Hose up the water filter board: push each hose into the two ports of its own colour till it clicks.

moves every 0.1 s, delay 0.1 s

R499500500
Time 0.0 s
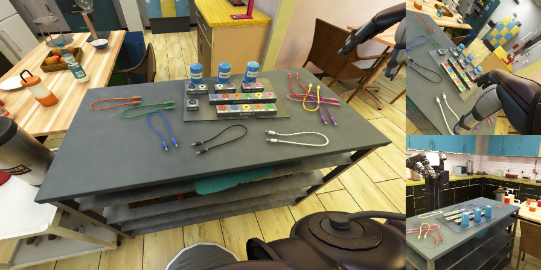C550 R584540329500600500467500595081t513490603i518589604m503590605r489590602l476588586e604515246 E480550

B500497501
B499491505
B498481509
B497471513
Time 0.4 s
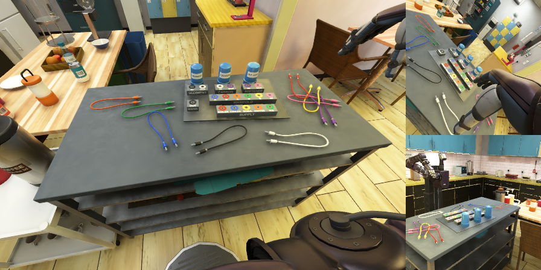C550 R584539329500600500467500595081t513490603i518589604m503590605r489590602l476588586e604515245 E480550

B497463518
B497457521
B496451523
B496446525
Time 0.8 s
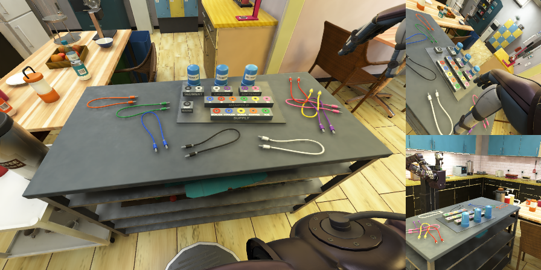C550 R584540330500600500467500595081t513490603i518589604m503590605r489590602l476588586e605515246 E480550

B496445527
B496445527
B496446526
B496448525
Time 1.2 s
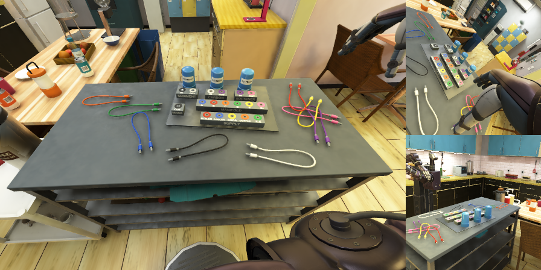C550 R584540329500600500467500595081t513490603i518589604m503590605r489590602l476588586e601515244 E480550

B497454522
B497460519
B497466517
R497499500 B497474513
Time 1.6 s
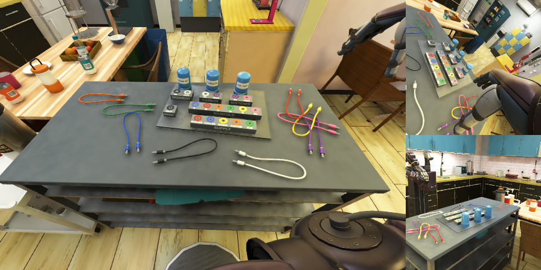C550 R584540329500600500467500595081t513490603i518589604m503590605r489590602l476588586e602515244 E480550

B499484508
B499492503
B498495502
B496489506
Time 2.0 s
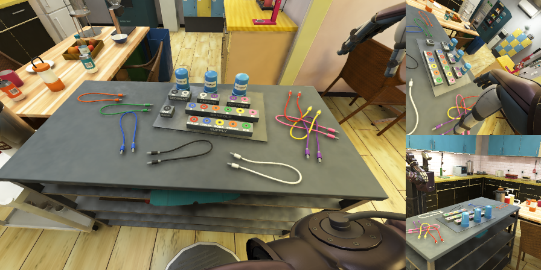C550 R583540329500600500467500595081t513490603i518589604m503590605r489590602l476588586e603515245 E480550

B493479511
B490468515
B487461518
B486455521
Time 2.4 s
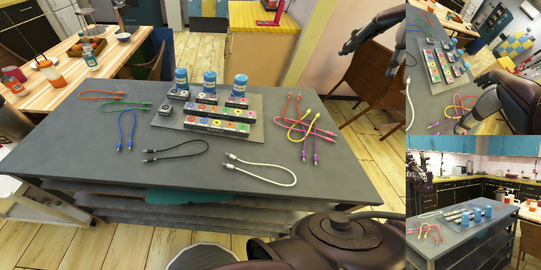C550 R584540330500600500467500595081t513490603i518589604m503590605r489590602l476588586e603515245 E480550

B484449524
B483446526
B483445527
B483445527
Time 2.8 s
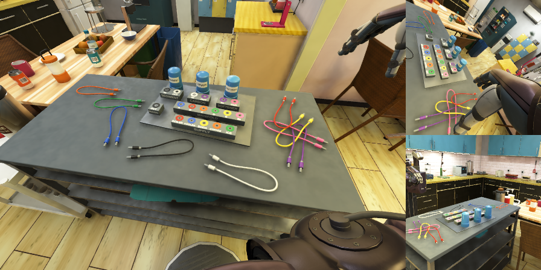C550 R584540329500600500467500595081t513490603i518589604m503590605r489590602l476588586e604515246 E480550

B483447525
B484450524
B486456522
B488462519
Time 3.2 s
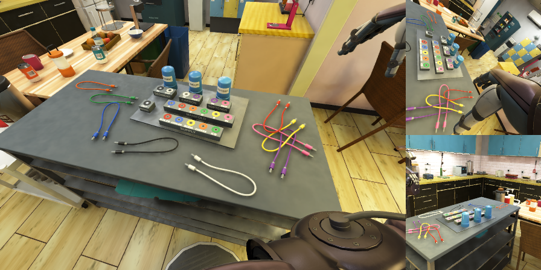C550 R584540329500600500467500595081t513490603i518589604m503590605r489590602l476588586e601515245 E480550

B490470515
B493478510
B496487506
hold
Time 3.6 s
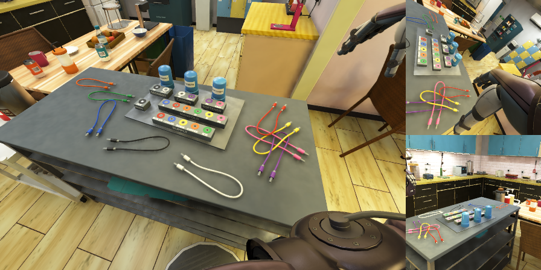C550 R583540329500600500467500595081t513490603i518589604m503590605r489590602l476588586e603515245 E480550

hold
hold
hold
hold
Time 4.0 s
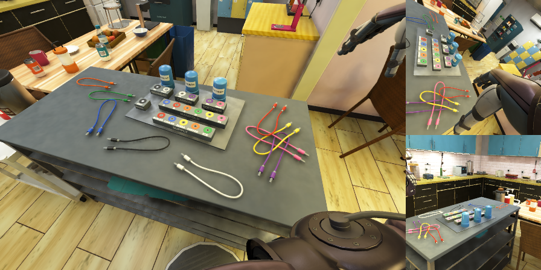C550 R584539329500600500467500595081t513490603i518589604m503590605r489590602l476588586e604515245 E480550

hold
hold
hold
hold
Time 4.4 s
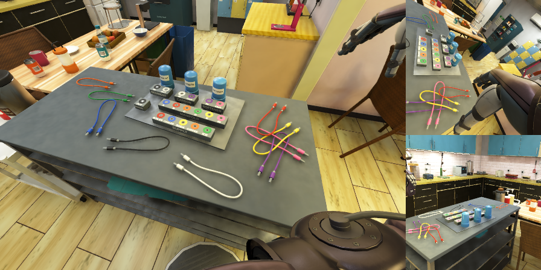C550 R584540329500600500467500595081t513490603i518589604m503590605r489590602l476588586e604515246 E480550

Ri499500500m500489500r500496501
Ri497500500m500467492r500476499l501487505
Ri496500500m501452473r501449481l504461502
Ri496500500m502460461r502450459l506446481
Rm502479465r503469456l505459462
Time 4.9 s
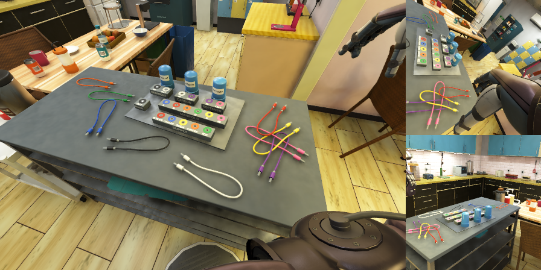C550 R584540329500600500467500595067t513490603i515589604m504549590r488551595l478562591e604515246 E480550

Rm501494481l503482463
hold
Rr500501497l500500496
R499501500r500500499l501500498
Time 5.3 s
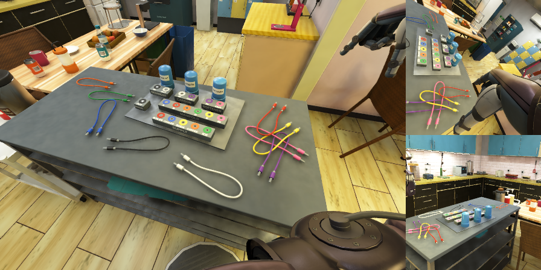C550 R584540329500600500467500595060t513490603i513588604m505537563r492533557l482532552e604515246 E480550

R498505502500498500500r500500499
R496515505500493500500r500500499
R493528508500487500500
R487540512501481500500l500501499
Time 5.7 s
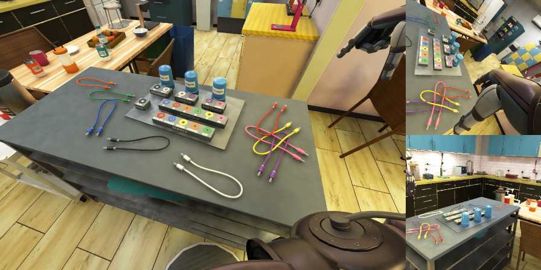C550 R584542330500600500463500593060t513489603i513588604m505537563r492533556l483532551e605517247 E480550

R478550514502475499500
R466557516504468499500
R452561515507463499500
R437560513510459500500e502547542
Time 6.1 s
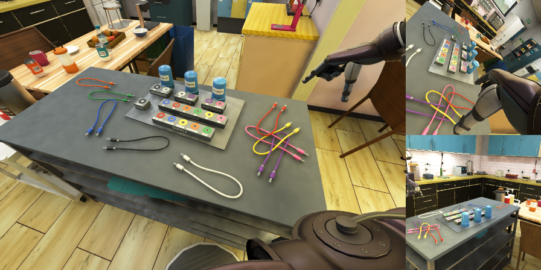C550 R575563336500600503433498574060t513489603i513588604m505537563r492534556l482533550e610531257 E480550

R423557508513455501500e495549549
R412549501517452502500
R407541492520451503500e479540553
R407531483521452504500e473532551
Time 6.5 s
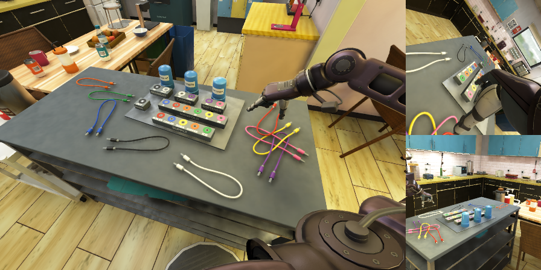C550 R544587340492598520402489517060t513489603i513588604m505537563r492534556l482533550e608551276 E480550

R409523475522453505500e467525549
R418515469522457506500e466517543
R430510466520462506500e467512536
R444506466518467506500e470507529
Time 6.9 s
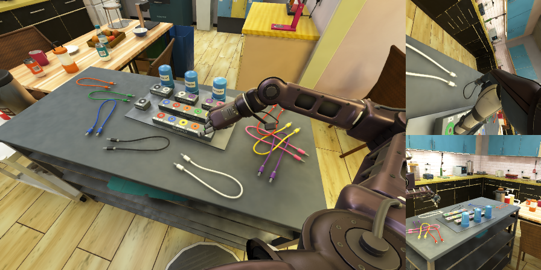C550 R506597332467587535415489448060t513489603i513588604m505537563r492534556l482533550e596562297 E480550

R458504471514474505500e477504521
R471502477510482504500e483504514
R484501486506490503500e490503507
R494500494e497500502
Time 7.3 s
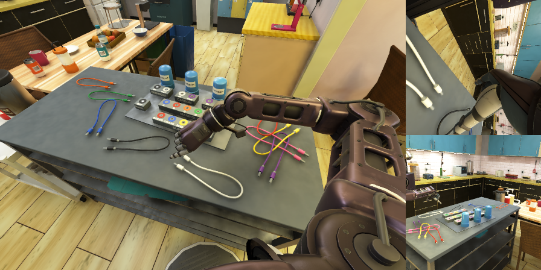C550 R486599320447577536443499418060t513489603i513588604m505537563r492534556l482533550e585565308 E480550

hold
R500500499500500500500
hold
R499501499t500505501i500495501
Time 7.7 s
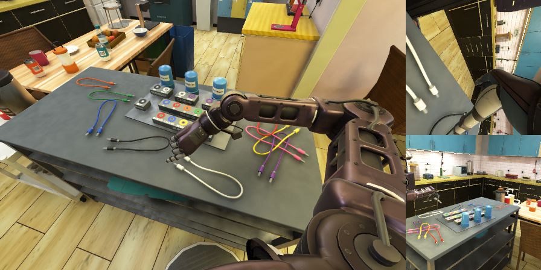C550 R485599319444575536446500416060t513489603i513588604m505537563r492534556l482533550e584565308 E480550

R499510499t500512501i500488501
R499522498t500513501i500488501
R499531497t500513500i500492499
R499535498t500512500i500492499
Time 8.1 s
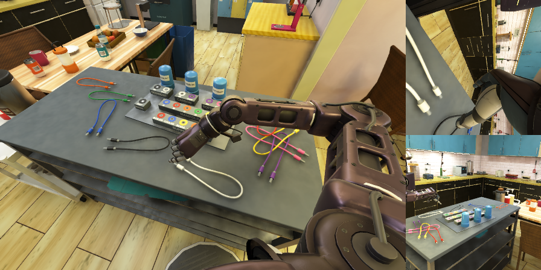C550 R485605318444575536446500416042t513501605i513575606m505537563r492534556l482533550e583568308 E480550

R499533499t500513500i500490500
R500527499t500513500i500488500
R500518498t500502500i500497500
R499512499t501514497i501485497m500500498r500500498l500500499
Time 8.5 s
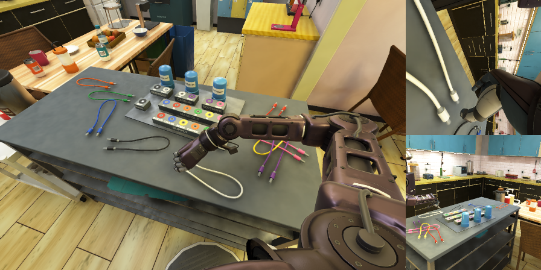C550 R485617318444575536446500416025t513514605i513565606m505537563r492534556l482533550e583573307 E480550

R499506499t500502500i500496500m500500499r500501500l500500501
Rt500503500r500500501
Rt500507499i501493499r500500501l500499500
Rt502522493i503478492m500500498r500500497l500500498
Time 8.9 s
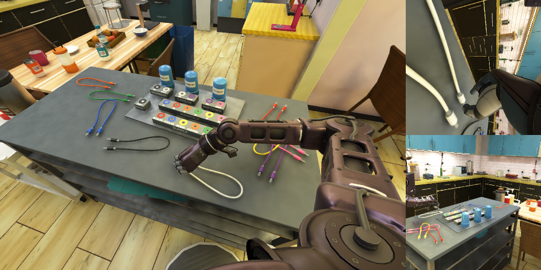C550 R485621318444575536446500416015t513520604i513558605m505537562r492534555l482533550e582575307 E480550

Rt499499500i499502500m500500501r500500499l500500499
Rt499492502r500500501
Rr500500502l500500501
R498499499
